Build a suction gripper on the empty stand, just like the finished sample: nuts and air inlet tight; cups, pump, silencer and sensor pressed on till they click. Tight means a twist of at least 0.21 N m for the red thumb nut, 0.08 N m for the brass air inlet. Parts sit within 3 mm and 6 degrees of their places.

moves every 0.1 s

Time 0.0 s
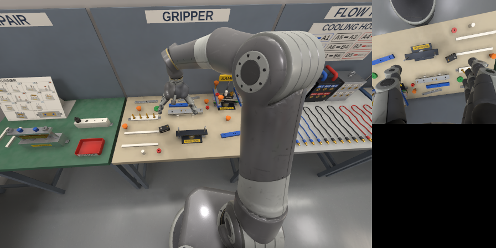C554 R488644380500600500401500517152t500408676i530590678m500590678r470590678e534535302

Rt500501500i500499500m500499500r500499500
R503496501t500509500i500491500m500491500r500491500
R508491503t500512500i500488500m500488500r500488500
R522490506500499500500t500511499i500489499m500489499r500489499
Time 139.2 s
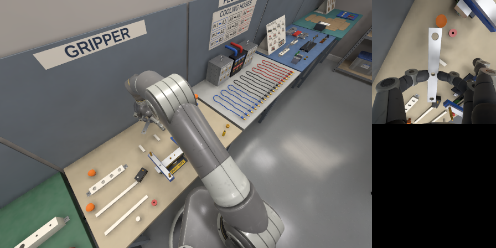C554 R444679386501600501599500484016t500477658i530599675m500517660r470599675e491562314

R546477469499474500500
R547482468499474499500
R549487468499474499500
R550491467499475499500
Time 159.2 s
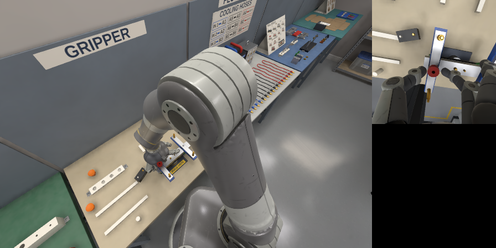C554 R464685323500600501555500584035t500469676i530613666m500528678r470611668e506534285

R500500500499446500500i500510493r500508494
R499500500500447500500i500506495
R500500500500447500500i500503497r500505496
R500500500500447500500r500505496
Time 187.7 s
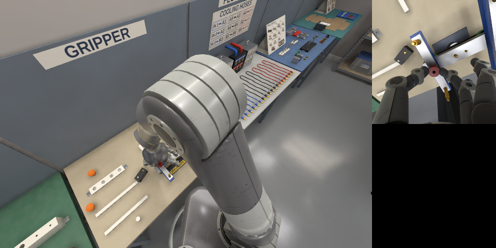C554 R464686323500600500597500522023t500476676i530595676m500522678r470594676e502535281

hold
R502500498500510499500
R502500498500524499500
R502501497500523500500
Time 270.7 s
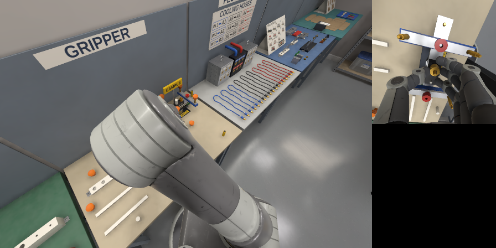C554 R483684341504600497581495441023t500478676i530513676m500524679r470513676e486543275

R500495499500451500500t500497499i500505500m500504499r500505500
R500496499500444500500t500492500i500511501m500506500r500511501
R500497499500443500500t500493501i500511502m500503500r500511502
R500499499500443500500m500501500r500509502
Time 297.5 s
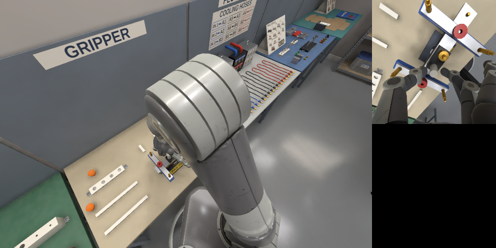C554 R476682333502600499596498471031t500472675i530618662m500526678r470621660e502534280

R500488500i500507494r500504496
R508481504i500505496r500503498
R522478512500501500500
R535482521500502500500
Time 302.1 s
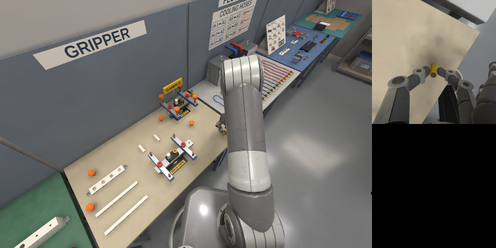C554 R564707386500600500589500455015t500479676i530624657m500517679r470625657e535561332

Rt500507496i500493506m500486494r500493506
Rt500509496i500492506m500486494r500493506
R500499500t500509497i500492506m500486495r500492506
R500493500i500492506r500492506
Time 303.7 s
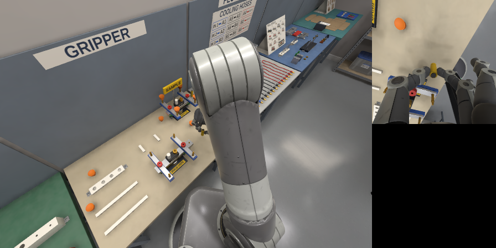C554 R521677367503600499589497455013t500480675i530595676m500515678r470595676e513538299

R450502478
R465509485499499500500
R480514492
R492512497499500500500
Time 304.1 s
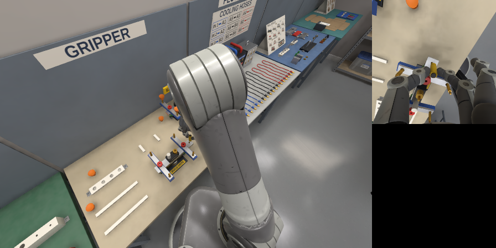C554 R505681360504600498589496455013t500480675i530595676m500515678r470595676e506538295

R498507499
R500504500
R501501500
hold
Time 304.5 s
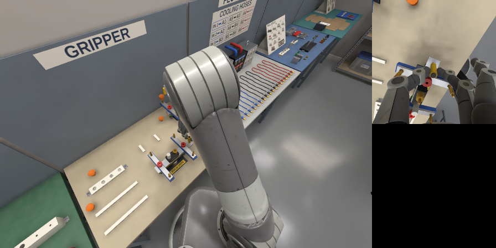C554 R504683360504600498589496455013t500480675i530595676m500515678r470595676e505540296

hold
R500501500500500502500
R500502500500500503500
R501503500
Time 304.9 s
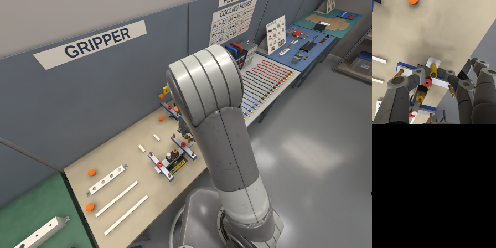C554 R504683360502600498589497455013t500480675i530595676m500515678r470595676e506539297

R501505499
R500507499
R500508500
hold
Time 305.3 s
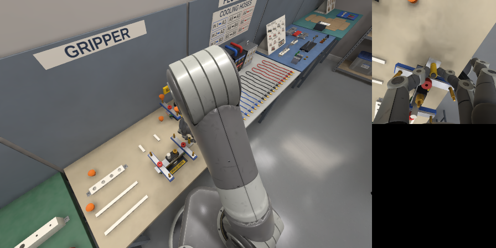C554 R504686360501600498589498455013t500480675i530595676m500515678r470595676e506541298

hold
hold
R500501500
Rt500512495i500502499m500482492r500501500
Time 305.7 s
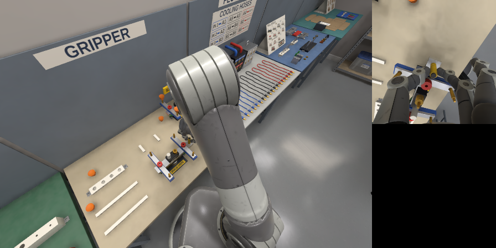C554 R504686360501600498589498455012t500480675i530595676m500515678r470595676e505541298

R500502500t500520491i500504498m500470485r500504498
R500503500t500526487i500503499m500461477r500502499
R500505500i500501500r500500499
R500507500i500498501m500460477r500498501
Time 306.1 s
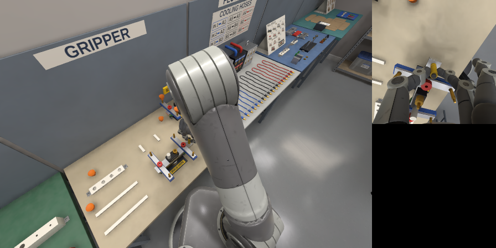C554 R504687360501600498589498455011t500481674i530598675m500515677r470597675e505541299

R500507500i500497501
R500508500t500524489m500461478r500499501
Rm500460477
hold
R500507499500500500500
hold
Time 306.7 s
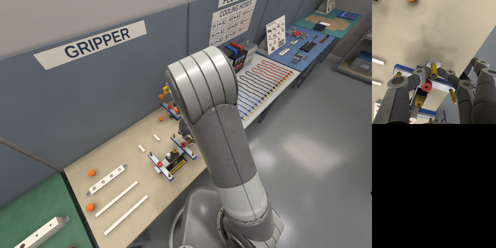C554 R504687360501600498589498455010t500482674i530595676m500515677r470595676e505541299

hold
R500503499
R500500499
R500498499
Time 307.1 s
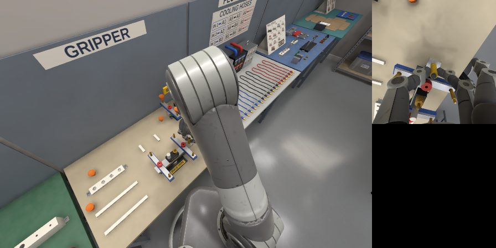C554 R504687360501600498589498455010t500481674i530595676m500515677r470595676e505541299

R500497500
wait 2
Rt500513495m500479491
Rt500500499m500499500
Rt500499500m500501500
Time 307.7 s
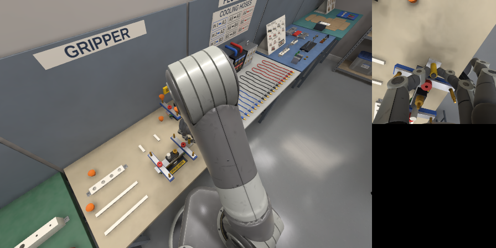C554 R504687360501600498589498455012t500480675i530595676m500516678r470595676e505541298

Rt500498500m500502500
Rt500497500m500503499
Rt500492500i500508496m500509499r500508496
Rt500484501i500519490m500518500r500518490
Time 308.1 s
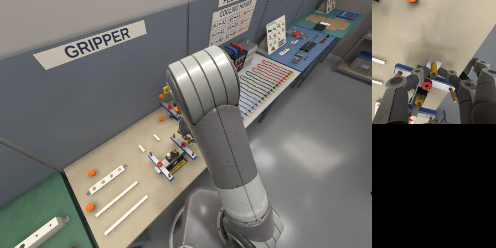C554 R504686360501600498589498455021t500476675i530596675m500520677r470597675e505541298

Rt500487501i500520488m500515501r500520488
Ri500518488r500518488
Ri500512491m500503500r500513490
Ri500508493
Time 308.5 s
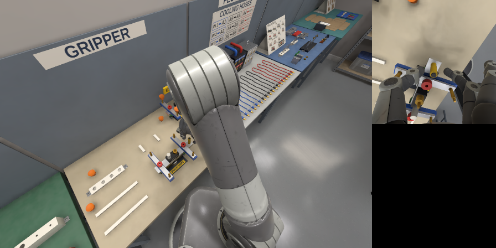C554 R504686360501600498589498455047t500464676i530620661m500535678r470620661e505541298

Ri500505496r500505496
R500495500
R500487500
R501479509500501500500
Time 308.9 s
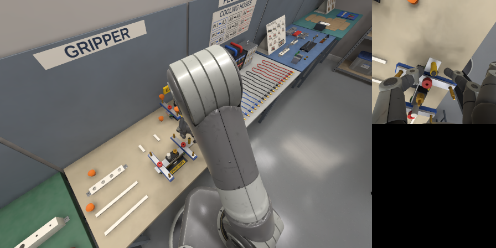C554 R504684360501600498589498455048t500464676i530625657m500535678r470625657e506539297

R504475527500502500500
R506481544500503500500
R506491556500504500500
R506498562500505500500
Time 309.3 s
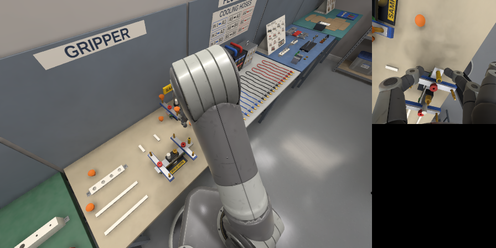C554 R506676377501600499587498451048t500463676i530625657m500535678r470625657e506543303

R507501562501505501500
R507510557502505501500
R506525550502505501500
R504540538501505500500
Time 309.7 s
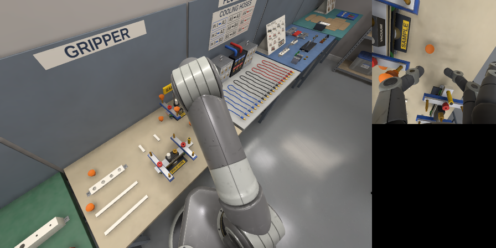C554 R509681402500600499583499444048t500463676i530625657m500535678r470625657e505558320

R503551522501504500500
R501548509502503501500
R500536502
R500521500502501500500
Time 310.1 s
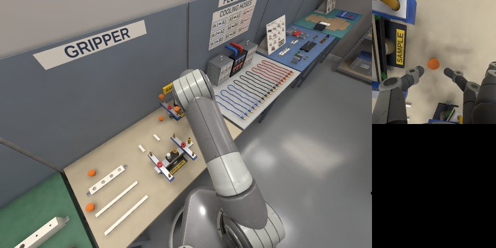C554 R509700408500600499581499441048t500463676i530625657m500535678r470625657e504572330

R500509499
R500502499
hold
hold
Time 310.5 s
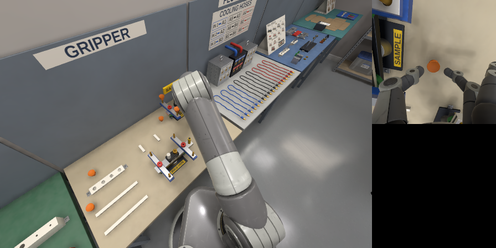C554 R509702408500600500580500440048t500463676i530625657m500535678r470625657e504573330

R500507500
R500514500
R500518500
R500516500
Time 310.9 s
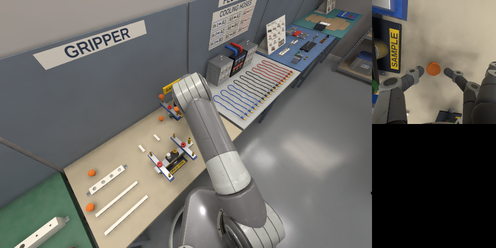C554 R509706408500600500580500440048t500463676i530625657m500535678r470625657e503576332

R500513499
R500509500
R500505500
hold
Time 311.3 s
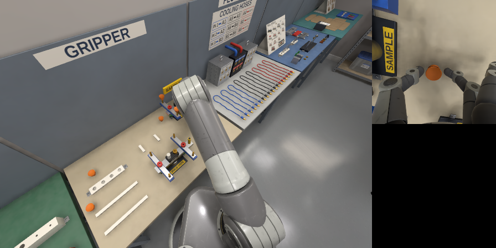C554 R509712408500600500580500440048t500463676i530625657m500535678r470625657e503578333

hold
hold
Rt500505500m500495500
hold
Rt500505500m500495500
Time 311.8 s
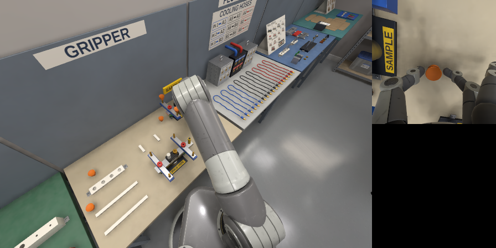C554 R509712408500600500580500440044t500465676i530625657m500533678r470625657e503578333

Rt500505500m500495500
Rt500505500m500495500
Rt500505500m500495500
Rt500505500m500495500
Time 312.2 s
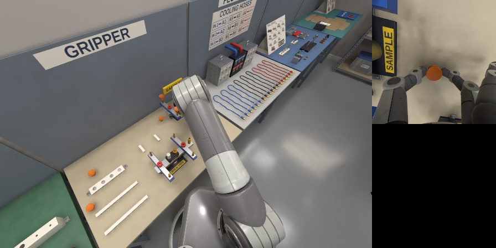C554 R509712408500600500580500440031t500472676i530625657m500526678r470625657e503578333

Rt500502500m500495500
Rt500504499i500499501m500494498r500499501
Rt500508497i500496504m500488495r500496504
Rt500512496i500492507m500483494r500492507
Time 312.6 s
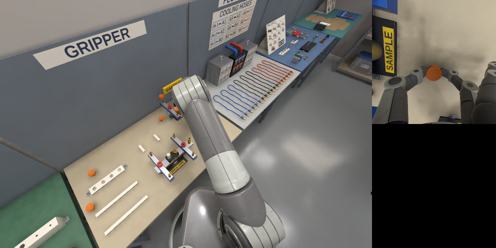C554 R509712408500600500580500440027t500473676i530624658m500524678r470623658e503578333

Ri500491507r500491507
R500497500t500512496i500492507m500484495r500492506
R500491500i500492506r500492506
R500481500i500492505r500492505
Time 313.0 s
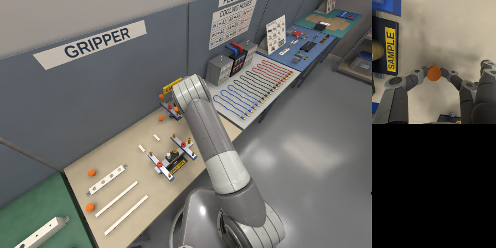C554 R509710408500600500580500440023t500475675i530613666m500522677r470613666e503577332

R500471500t500510497i500492505r500492505
R500461500
R500452500i500493504r500493504
R499446498499499500500
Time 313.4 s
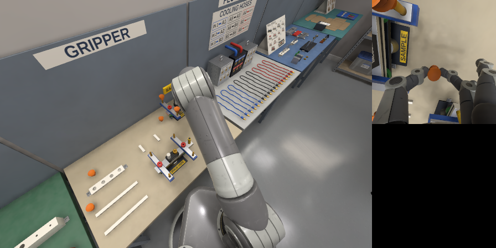C554 R509691408500600501580500440021t500477675i530603673m500521677r470603673e504568327

R497443495499497500500t500510497i500495503m500485495r500494503
R492446487499496499500i500496502r500496502
R484454476499496498500
R476468465498495498500r500497501
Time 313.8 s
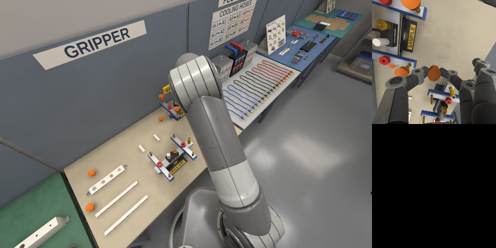C554 R504669400501600500584499445020t500477675i530598675m500521677r470599675e504554315

R471485456498495499500
R468497452499495499500i500498500r500497501
R467501451499495498500
R468501451498496498500i500498501
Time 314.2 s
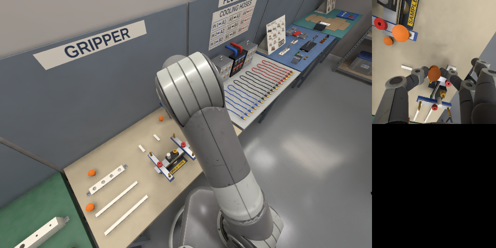C554 R492667382503600500587497451020t500477675i530596675m500521677r470596676e501544300

R470502454498496499500
R477506465499497499500
R486511478
R493513490499499500500
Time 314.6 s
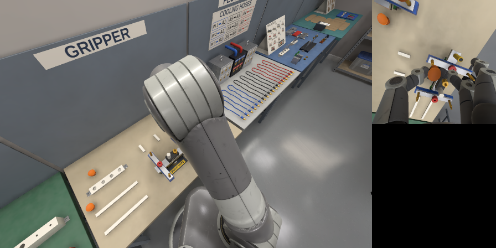C554 R482671366504600499589495454020t500477675i530596676m500521677r470595676e498541291

R498511497
R500506500
hold
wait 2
R500501500
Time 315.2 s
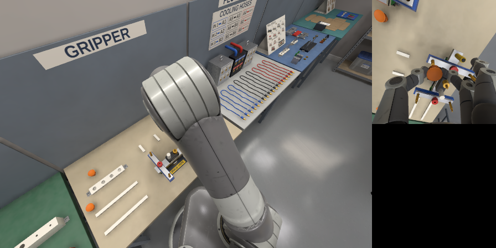C554 R481673366504600498589495455024t500476675i530596676m500523678r470595676e497542292

R499502500
R499505500
R500508500
R501509500e499504506
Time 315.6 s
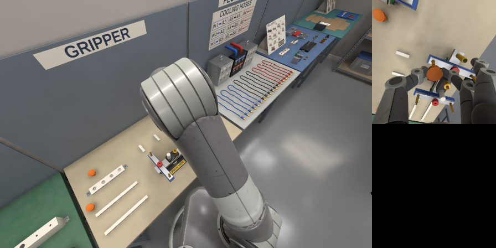C554 R481675366504600498589495455026t500475676i530596676m500524678r470595676e496543293

R501508500e500503505
R501505500e500502503
Re500501501
hold
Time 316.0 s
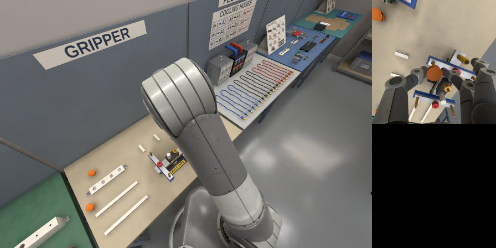C554 R481677366504600498589495455026t500475676i530595676m500524678r470595676e496544295

R500501500
Rt500514495i500501499m500476491r500501500
R500502500t500523491i500502498m500464483r500503499
R500504500t500527488i500501499m500457478r500501499
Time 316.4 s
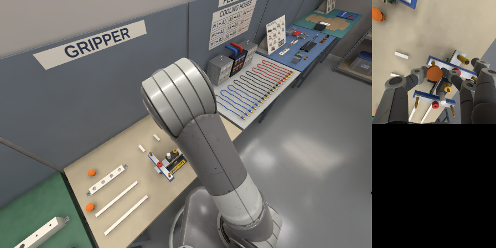C554 R481677366504600498589495455026t500475676i530596676m500524678r470597676e496544295

R500506500t500528488r500499500
R500507499t500527488i500499501
R500508499i500498501r500499501
R500509500
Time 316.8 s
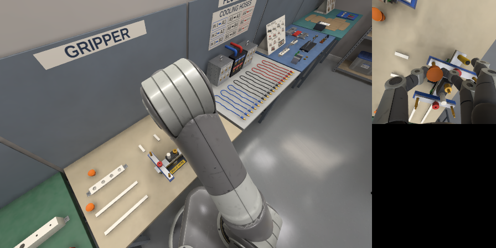C554 R481678366504600498589496455025t500476675i530596676m500524677r470596676e495544295

hold
R501508499
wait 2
R501504499
R501500499
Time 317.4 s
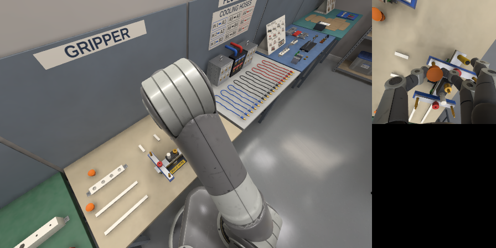C554 R481678366504600498589496455025t500476675i530595676m500524677r470595676e496544295

R501498500
R500497500
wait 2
Rt500514495m500477492
Rt500500499m500499500
Rt500499500m500501500
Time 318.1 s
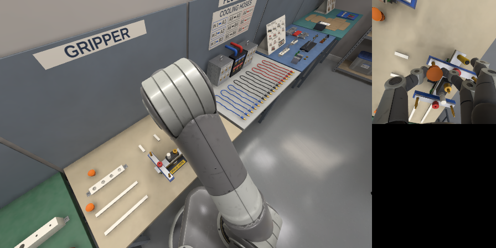C554 R481677366504600498589495455027t500474675i530595676m500524678r470595676e496544294

Rt500498500m500502500
Rt500497500m500503500
Rt500492500i500509496m500507499r500508496
Rt500490500i500517491m500509499r500517491
